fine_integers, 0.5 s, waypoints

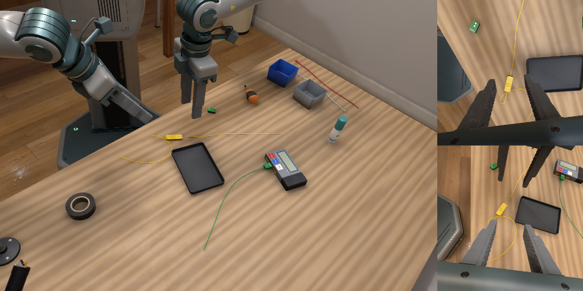R 553 110 158, -14 56 -81, 93 36 9, 48. L 502 239 117, -1 0 -100, 95 31 -1, 50. Camera 1138 111 686, -64 22 -74, 20 97 12
55263,10956,15800,-14531,-21850,-5639,4795,50165,23941,11694,-18435,-25366,69,5027

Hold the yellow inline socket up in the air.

51848,14303,13908,-16774,-18653,-6633,4396,51060,21717,5658,-22679,-21806,74,4427
